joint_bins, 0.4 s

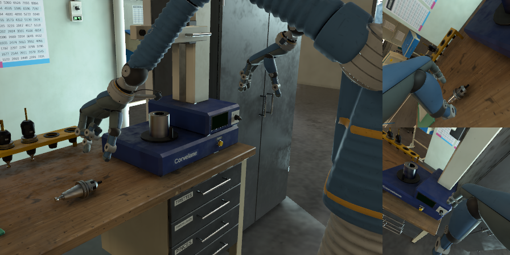R joints 155 -5 4 127 10 9 -3, 618 -213 307, 0 0 -100, 100 0 0, 154, tips 26 -17 196, 37 167 199, 7 168 200, -22 168 194. L joints 124 4 -16 87 -9 3 -6, 809 524 179, -2 35 -94, -100 0 3, 60, tips 27 -16 198, 27 -134 200, 11 -70 119, -19 -65 106. Torso joints 340. Camera -203 1181 636, 63 -71 -31, -75 -66 1

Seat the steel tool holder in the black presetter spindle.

128 128 128 128 128 128 128 255 128 128 128 128 128 128 128 128 128 128 128 128 92 120 111 96 137 130 133 99 128 128 128 128 128 128 128 128 128 128 128 128 128
